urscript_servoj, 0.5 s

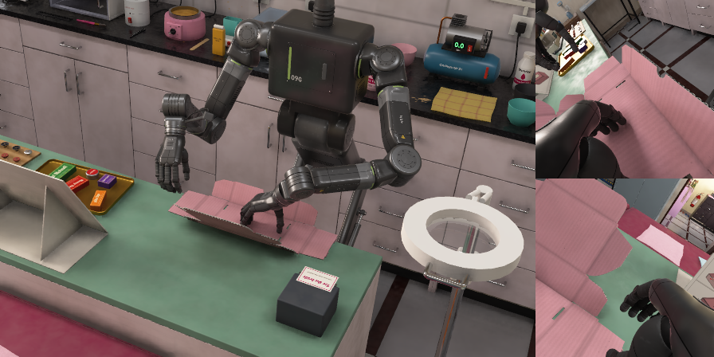R joints 25 15 -2 110 29 -95 9, 491 -205 900, -5 21 -98, 99 14 -2, 52, tips 15 13 124, 21 80 125, 4 80 125, -12 80 121, -28 82 109. L joints 54 28 -63 83 87 -68 -49, 449 45 817, -6 -1 -100, 4 100 -1, 79, tips 15 -1 125, 21 -97 125, 4 -94 124, -13 -97 121, -28 -97 106. Torso joints 306. Camera 1910 685 2005, -77 -34 -54, -43 90 5
servoj([0.4360, 0.2609, -0.0370, 1.9185, 0.5020, -1.6541, 0.1612]) # right
rq_move(117) # right
set_thumb([0.015, 0.013, 0.124]) # right
set_index([0.021, 0.080, 0.125]) # right
set_middle([0.004, 0.080, 0.125]) # right
set_ring([-0.012, 0.080, 0.121]) # right
set_little([-0.028, 0.082, 0.109]) # right
servoj([0.9434, 0.4836, -1.1045, 1.4494, 1.5115, -1.1947, -0.8638]) # left
rq_move(45) # left
set_thumb([0.015, -0.001, 0.125]) # left
set_index([0.021, -0.097, 0.125]) # left
set_middle([0.004, -0.094, 0.124]) # left
set_ring([-0.013, -0.097, 0.121]) # left
set_little([-0.028, -0.097, 0.106]) # left
set_torso([0.306])

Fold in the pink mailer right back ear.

servoj([0.5413, 0.2479, -0.0672, 1.7071, 0.4887, -1.5467, 0.1060]) # right
rq_move(116) # right
set_index([0.021, 0.079, 0.125]) # right
set_middle([0.004, 0.081, 0.125]) # right
servoj([0.9328, 0.4827, -1.1074, 1.4346, 1.5128, -1.1913, -0.8760]) # left
rq_move(33) # left
set_thumb([0.015, 0.001, 0.125]) # left
set_middle([0.004, -0.096, 0.125]) # left
set_little([-0.027, -0.097, 0.106]) # left
